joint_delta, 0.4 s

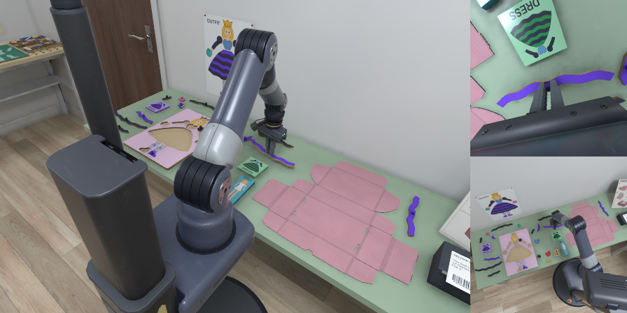R joints -11 55 77 0 48 21, 562 97 47, -1 0 -100, 18 98 0, 10. Torso joints 493. Base. Camera -304 -357 763, 64 46 -61, 60 -80 2

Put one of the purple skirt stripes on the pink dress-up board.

R412455525500520572490 B500500500
